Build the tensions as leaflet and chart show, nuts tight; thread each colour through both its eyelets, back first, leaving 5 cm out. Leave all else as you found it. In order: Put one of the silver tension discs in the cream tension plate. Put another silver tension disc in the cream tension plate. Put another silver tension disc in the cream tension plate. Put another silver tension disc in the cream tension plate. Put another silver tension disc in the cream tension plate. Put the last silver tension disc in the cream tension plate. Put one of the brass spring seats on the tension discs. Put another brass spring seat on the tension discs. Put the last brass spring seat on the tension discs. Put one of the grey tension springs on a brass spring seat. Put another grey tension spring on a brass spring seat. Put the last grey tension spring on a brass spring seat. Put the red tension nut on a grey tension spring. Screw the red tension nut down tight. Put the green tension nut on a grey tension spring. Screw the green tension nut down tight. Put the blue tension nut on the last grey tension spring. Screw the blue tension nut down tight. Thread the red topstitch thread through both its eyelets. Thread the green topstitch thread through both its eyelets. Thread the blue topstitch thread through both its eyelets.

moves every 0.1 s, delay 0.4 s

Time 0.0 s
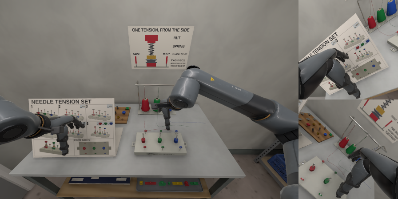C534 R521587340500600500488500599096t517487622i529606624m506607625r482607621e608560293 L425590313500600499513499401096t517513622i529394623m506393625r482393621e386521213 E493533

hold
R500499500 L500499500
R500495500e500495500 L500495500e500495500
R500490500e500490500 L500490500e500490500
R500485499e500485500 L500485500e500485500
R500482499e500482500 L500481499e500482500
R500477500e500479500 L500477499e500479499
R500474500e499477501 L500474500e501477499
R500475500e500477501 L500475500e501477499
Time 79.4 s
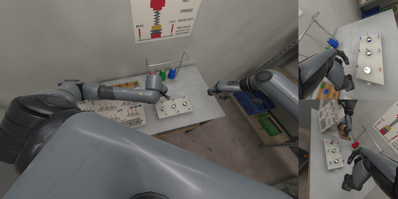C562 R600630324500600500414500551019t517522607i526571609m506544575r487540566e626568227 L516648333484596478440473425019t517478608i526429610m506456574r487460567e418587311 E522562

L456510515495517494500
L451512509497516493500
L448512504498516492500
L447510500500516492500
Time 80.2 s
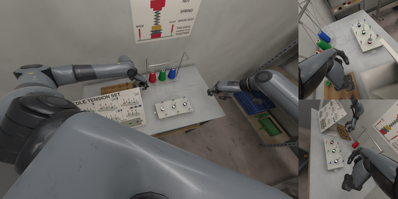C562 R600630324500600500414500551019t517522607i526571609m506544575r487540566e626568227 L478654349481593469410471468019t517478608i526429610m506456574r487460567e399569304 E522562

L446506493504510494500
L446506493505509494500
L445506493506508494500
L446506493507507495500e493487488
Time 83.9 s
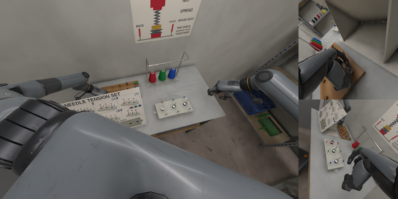C562 R600630324500600500414500551019t517522607i526571609m506544575r487540566e626568227 L413681342500600500400500502009t517473607i525437609m506456574r487460567e388570285 E522562

L500500500m500500497
Lm500500497r500500497
L500499500
L500493500m500500497r500500497
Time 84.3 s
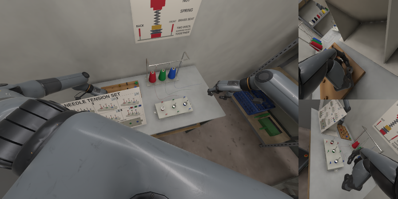C562 R600630324500600500414500551019t517522607i526571609m506544575r487540566e626568227 L413681342500600500400500502009t517473608i525438609m506456571r487459563e388570285 E522562

L500485500
L502477500499499501500e495477502
L507472501498499502500m500499498r500499498e496471505
L521469504497498504500
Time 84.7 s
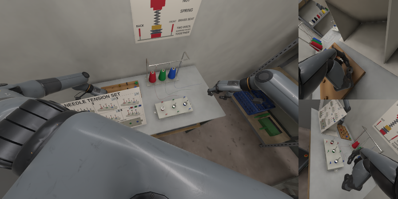C562 R600630324500600500414500551019t517522607i526571609m506544575r487540566e626568227 L413680342500600500400500502009t517473608i525438610m506456568r487459560e387569285 E522562

L536469507496497505500
L547472509496497505500m500499499r500498499
R501500500 L551478509497496504500
L553482510498495503500
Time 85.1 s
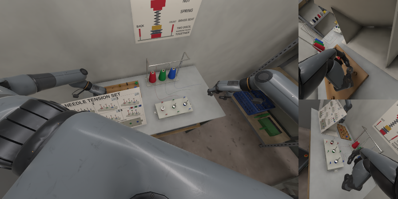C562 R600630324500600500414500551019t517522607i526571609m506544575r487540566e626568227 L415671343497600498400497500009t517473608i525438610m506456565r487459557e386558286 E522562

L552484509498494503500
R499500500 L552486507498493503500
L553486506499492503500
L554486505500491502500
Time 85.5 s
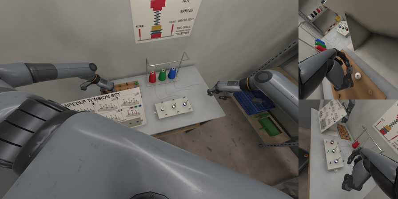C562 R600630324500600500414500551019t517522607i526571609m506544575r487540566e626568227 L435659346490599492401490495010t517473608i525438610m506455564r486457556e387553291 E522562

L554485503500491501500
L553486500500490501500
L553486499501489501500
L552486496501489500500
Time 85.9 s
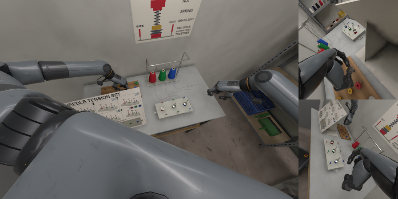C562 R600630324500600500414500551019t517522607i526571609m506544575r487540566e626568227 L458653349486598489402485485010t517473608i525438610m506454564r486457556e391558297 E522562

L552486494502489500500
L552487492502488500500
L552488489502488499500
L552489486503487499500
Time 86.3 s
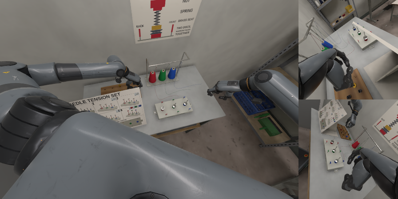C562 R600630324500600500414500551019t517522607i526571609m506544575r487540566e626568227 L481647349486598487406483471010t517473608i525438610m506454564r486457556e397567302 E522562

L551492485504487499500
L550494483504487498500
L551497480504486498500e539531505
L550502479504485497500e543531502
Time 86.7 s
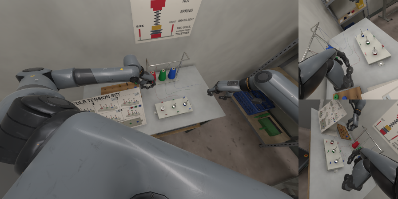C562 R600630324500600500414500551019t517522607i526571609m506544575r487540566e626568227 L504642345488599487412484454010t517473608i525438610m506454564r486457556e408580307 E522562

L548508478505484497500e545531497
L545516477505484497500t502496498
L539524479505484497500
L527531484505485497500
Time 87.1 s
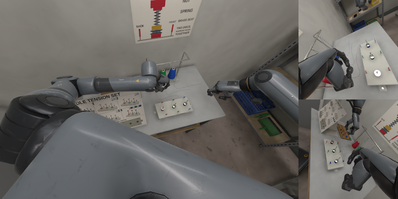C562 R600630324500600500414500551019t517522607i526571609m506544575r487540566e626568227 L526640338492599491424488437010t517473608i525438610m506454564r486457556e425594310 E522562

L514533490504488497500
L505529496503493498500
L500521499
L499511500
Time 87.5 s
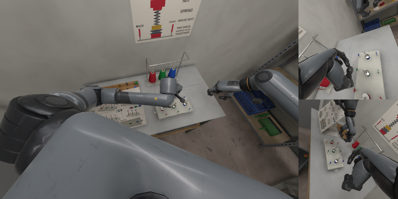C562 R600630324500600500414500551019t517522607i526571609m506544575r487540566e626568227 L545648329498600497441496420010t517473608i525438610m506454564r486457556e442606304 E522562

L499504500
hold
hold
hold
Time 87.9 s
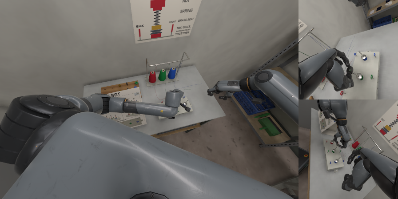C562 R600630324500600500414500551019t517522607i526571609m506544575r487540566e626568227 L548658327500600500448500414010t517473608i525438610m506454564r486457556e444609300 E522562

hold
L499500500
hold
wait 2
L499501500
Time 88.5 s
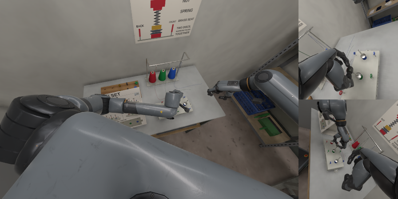C562 R600630324500600500414500551019t517522607i526571609m506544575r487540566e626568227 L547659327500600500448500415010t517473608i525438610m506454564r486457556e444609300 E522562

L499502500
L500505500
L500506500
L500506500
L500504500
L500503500
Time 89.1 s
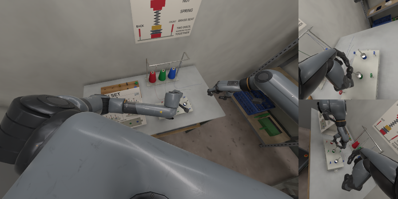C562 R600630324500600500414500551019t517522607i526571609m506544575r487540566e626568227 L547660327500600500448500415010t517473608i525438610m506454564r486457556e444609299 E522562

L500503500e501498502
L500503500
hold
hold
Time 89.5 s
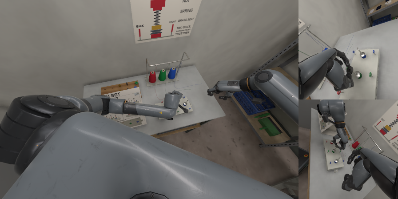C562 R600630324500600500414500551019t517522607i526571609m506544575r487540566e626568227 L547662327500600500448500415010t517473608i525438610m506454564r486457556e444609299 E522562

hold
hold
L500507500
L499516500
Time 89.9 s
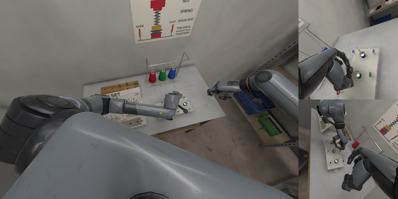C562 R600630324500600500414500551019t517522607i526571609m506544575r487540566e626568227 L547663327500600500448500415010t517473608i525438610m506454564r486457556e444609299 E522562

L500519500
L500517500
L500514500
L500510500t501497498i500504498
L499505500t500499499i500501499
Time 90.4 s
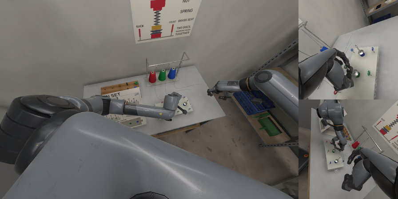C562 R600630324500600500414500551019t517522607i526571609m506544575r487540566e626568227 L547668328500600500448500415010t518473608i525438610m506454564r486457556e444610298 E522562

Lt500501500i500499500
Lt500502500i500499500
Lt500503500i500498500
Lt500505500i501494500m500501503r500501503
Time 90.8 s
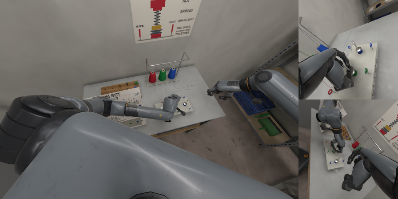C562 R600630324500600500414500551019t517522607i526571609m506544575r487540566e626568227 L547673328500600500448500415010t518473608i525438610m506454564r486457556e445611297 E522562

Li501493500m500501505r500502506
Lt500502500m500500506r500503506
Lm500500506r500502507
Lt500499500m500500505r500501505
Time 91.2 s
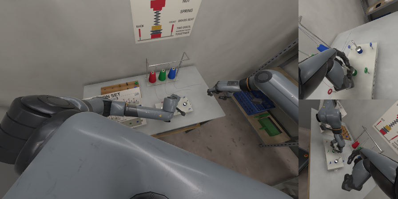C562 R600630324500600500414500551019t517522607i526571609m506544575r487540566e626568227 L547673328500600500448500415014t517476608i526435610m506455564r486457556e445611297 E522562

L500498500m500501504
L500490500i500501499m500501503r500500502
L500481500e498496506
L500476500e498495508
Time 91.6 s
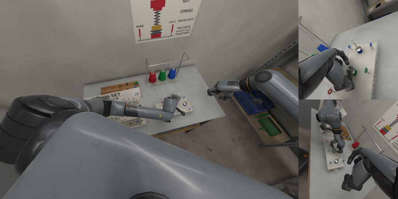C562 R600630324500600500414500551019t517522607i526571609m506544575r487540566e626568227 L547673328500600500448500415019t517478608i526430610m506455572r487460565e445611297 E522562

L500474500
L500473500499500500500
L499473500498501501500
L493468505494503502500
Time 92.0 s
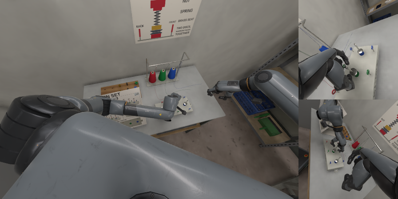C562 R600630324500600500414500551019t517522607i526571609m506544575r487540566e626568227 L547666328500600500448500415017t517477608i526431609m506456575r487460567e444609299 E522562

L486464510489506502500t500501499i500498500
L474468516486510502500e476479519
L463478521487512502500t500501500e466475517
L455487523489514501500
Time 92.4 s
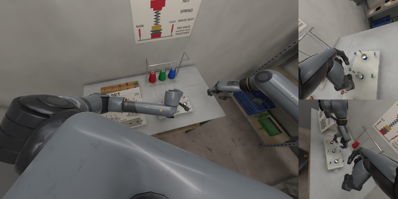C562 R600630324500600500414500551019t517522607i526571609m506544575r487540566e626568227 L546653328499600496446496416017t517477608i526431609m506456575r487460567e442607302 E522562

L452495522491515500500
L451502520493515499500
L451506519495515499500
L451508517497515498500
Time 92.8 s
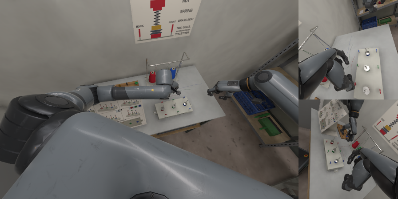C562 R600630324500600500414500551019t517522607i526571609m506544575r487540566e626568227 L531643336495598478433481428019t517478608i526429609m506456575r487460567e429598308 E522562

L450510515498515498500
L448511513499514498500
L448511511500514497500
L449511508501515497500
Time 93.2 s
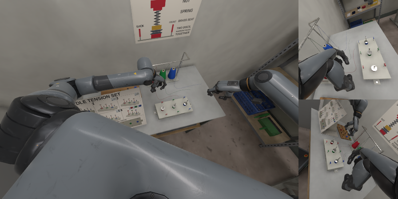C562 R600630324500600500414500551019t517522607i526571609m506544575r487540566e626568227 L510645344491596473418478447019t517478608i526429609m506456575r487460567e412587307 E522562

L449511507501514497500
L448511505502514497500
L448511503503514497500
L447510501504513496500
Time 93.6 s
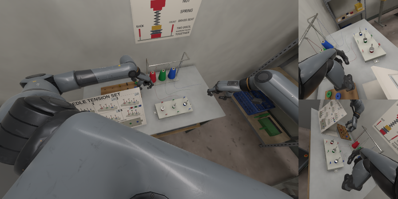C562 R600630324500600500414500551019t517522607i526571609m506544575r487540566e626568227 L488650348490596475408482466019t517478608i526429609m506456575r487460567e401577302 E522562

L448509499505512496500
L447509497505511496500
L447508496506510496500
L447509494507509496500
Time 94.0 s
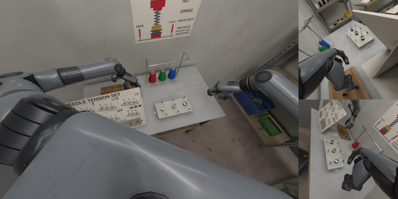C562 R600630324500600500414500551019t517522607i526571609m506544575r487540566e626568227 L465654350491598481402488484019t517478608i526429609m506456575r487460567e393569295 E522562

L449512492507508496500
L459519492507505497500e494500486
L470525494507502498500e497507488
L484526497e501514493
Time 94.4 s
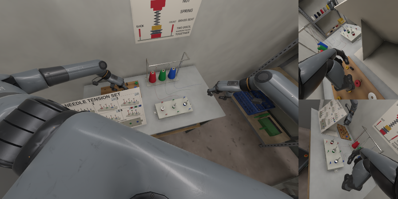C562 R600630324500600500414500551019t517522607i526571609m506544575r487540566e626568227 L442658349496600492400496498019t517478608i526429609m506456575r487460567e387563287 E522562

L496522499502500500500e503516498
L501512500
hold
hold
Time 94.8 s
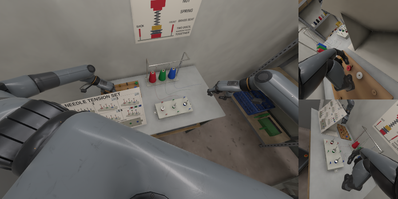C562 R600630324500600500414500551019t517522607i526571609m506544575r487540566e626568227 L429668346500600501400500502019t517478608i526429609m506456575r487460567e386566282 E522562

hold
L500509499499500500500
L500518499498499500500
L500520499
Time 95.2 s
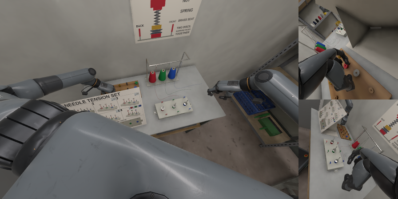C562 R600630324500600500414500551019t517522607i526571609m506544575r487540566e626568227 L429670346500600502400500502019t517478608i526429609m506456575r487460567e386568282 E522562

L500518499499500500500
L500514499
L500510499
L500506500
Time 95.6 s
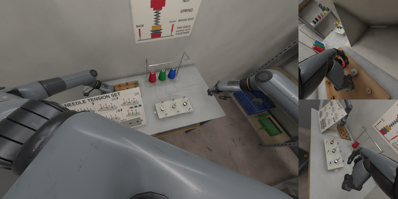C562 R600630324500600500414500551019t517522607i526571609m506544575r487540566e626568227 L429676346500600500400500501019t517478608i526429609m506456575r487460567e388573282 E522562

L500502500
hold
Lt500497500i500503500
Lt500495500i500505500
